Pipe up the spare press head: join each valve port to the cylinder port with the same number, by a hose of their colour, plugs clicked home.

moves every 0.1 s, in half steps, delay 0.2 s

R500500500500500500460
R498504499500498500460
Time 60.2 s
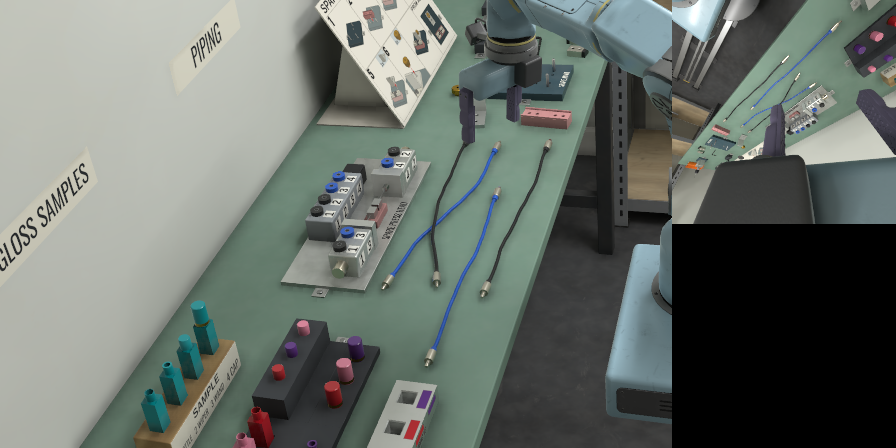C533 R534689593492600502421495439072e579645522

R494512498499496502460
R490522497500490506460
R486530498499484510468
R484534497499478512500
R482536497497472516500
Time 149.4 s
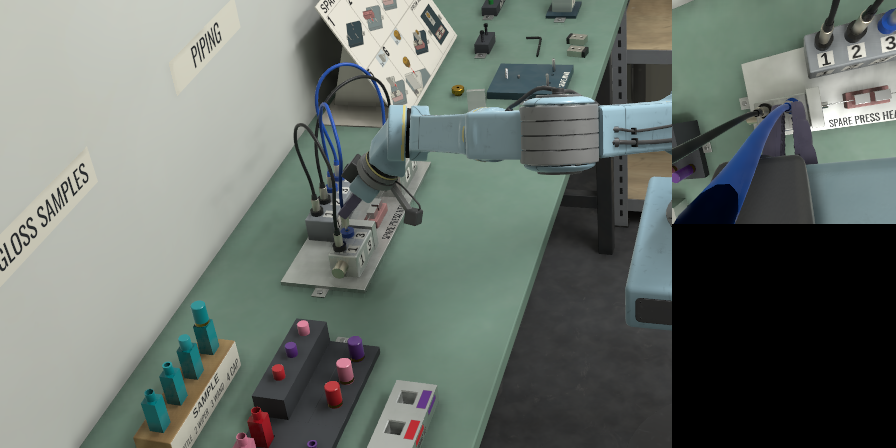C533 R467750639440577519534503594008e547684569

R501522498499500498500
R501526498497500495500
R501532498
R501538498
R501536498
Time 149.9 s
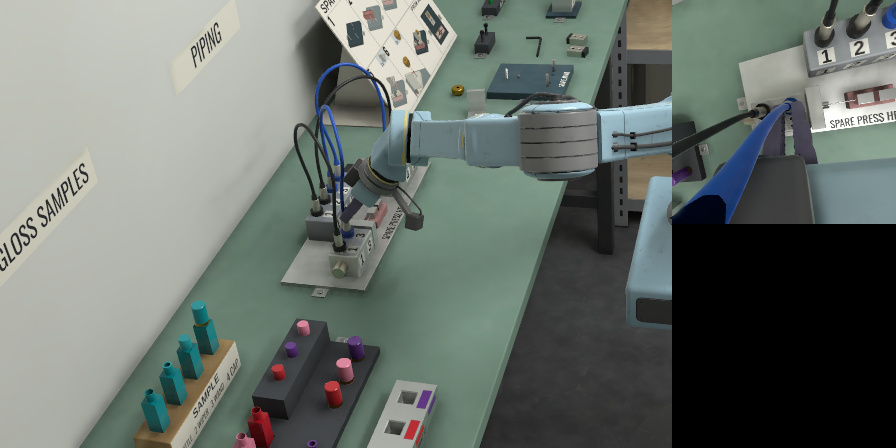C533 R467752639439577519534503594008e546686569

R499538498
R499536498
R498526499
R498516499498500493500
R498506499499500496500e498492508
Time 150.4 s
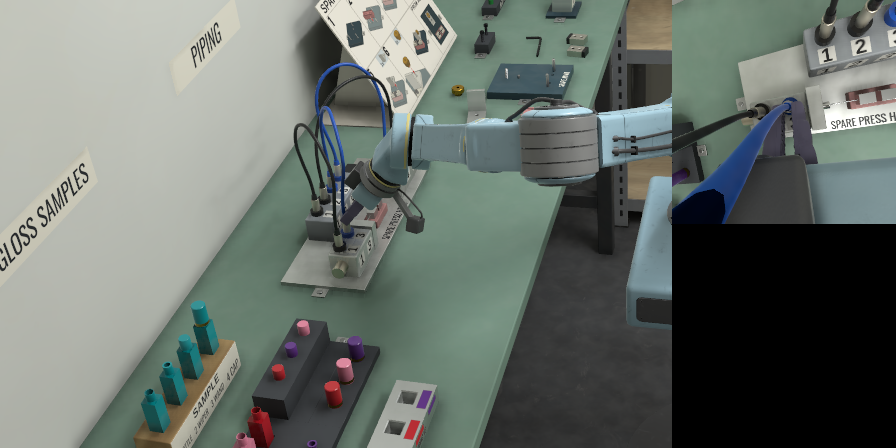C533 R467753639438576520534503594008e546688568

R498498499
R498496499
hold
hold
R498496499501500502522
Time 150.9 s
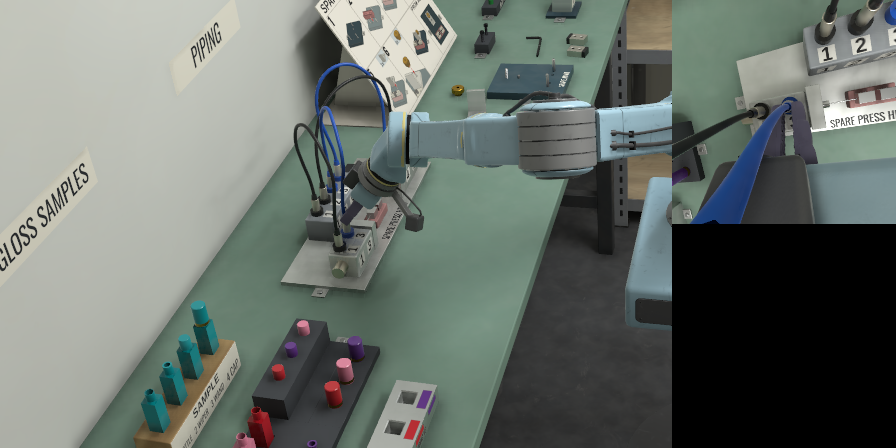C533 R467753639441578519534503594008e546686569

hold
hold
hold
hold
hold
R504496499
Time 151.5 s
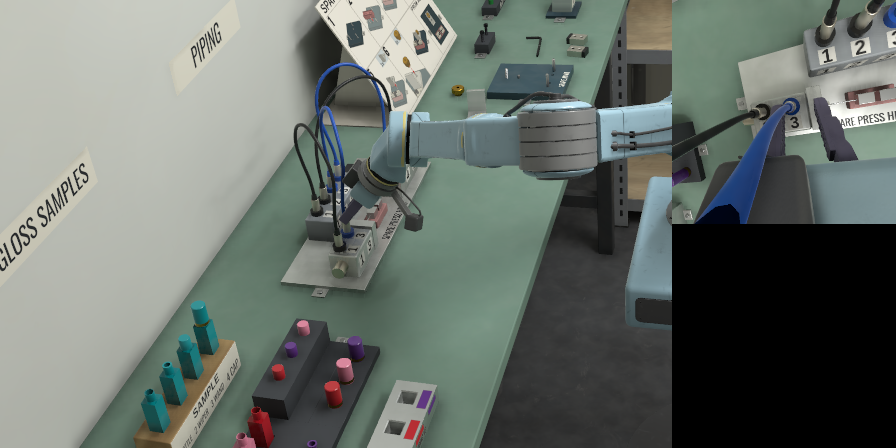C533 R467753639440577520534503594030e546686569

R509490496
R519476491
R534462485501500502500
R547450480504500507500
R558446479507500512500
R561446482507500512500
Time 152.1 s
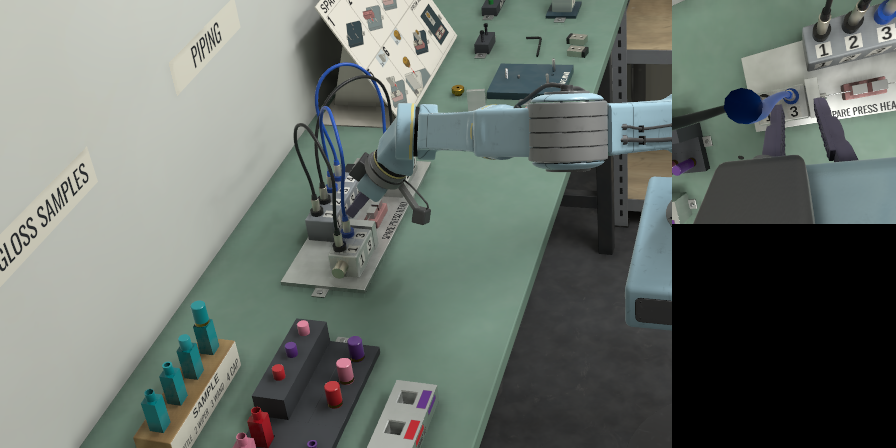C533 R471747637439577520534503594030e551681567

R556452485507500512500
R541464487505500510500
R528478491505500506500e534488485
R513488498503500503500
R504496499
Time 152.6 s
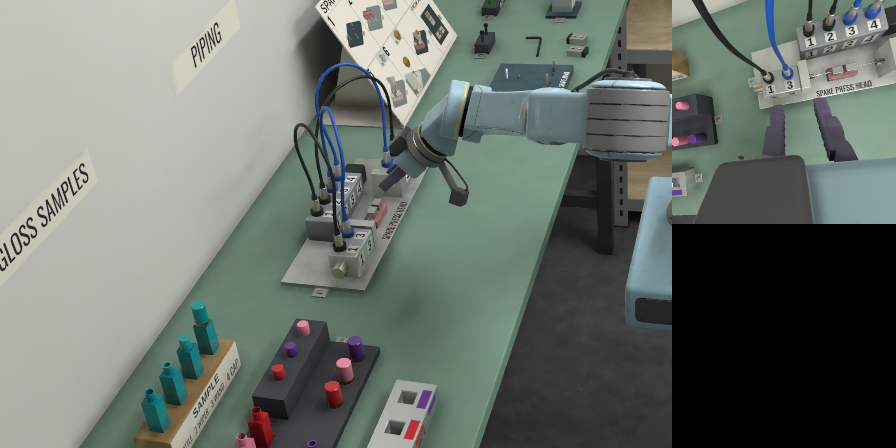C533 R485734632431568524534501594030e567675557

hold
hold
hold
hold
hold
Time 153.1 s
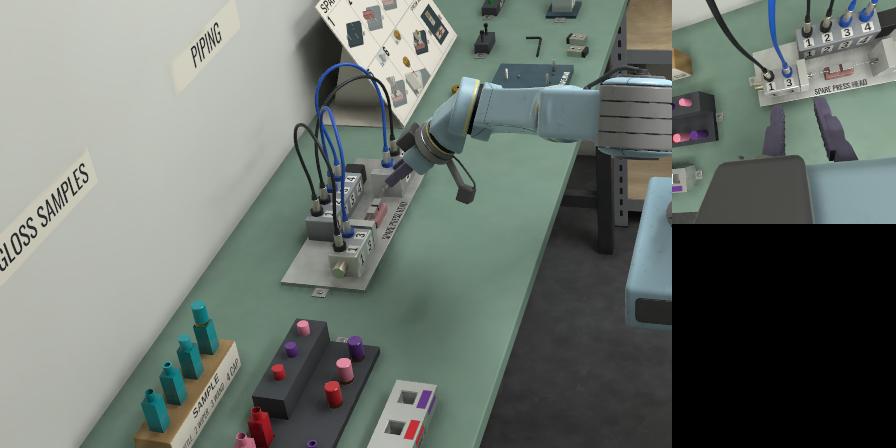C533 R487732632430567525534500594030e570674556

hold
hold
hold
hold
hold
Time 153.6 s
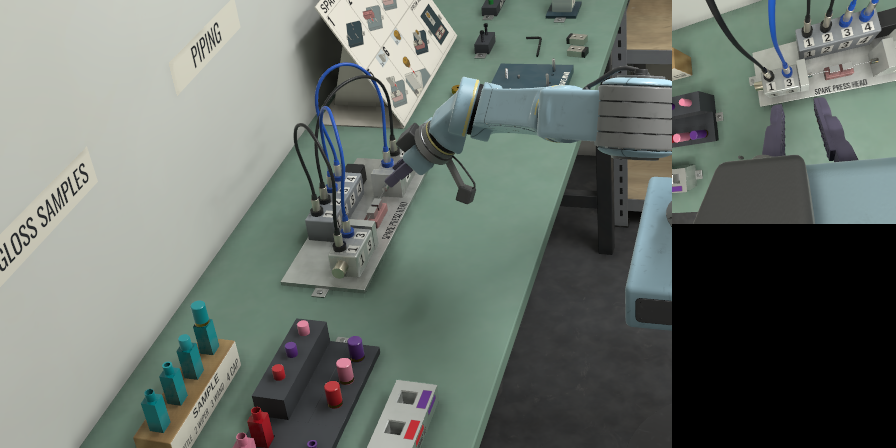C533 R487732632430567525534500594030e569674556

done
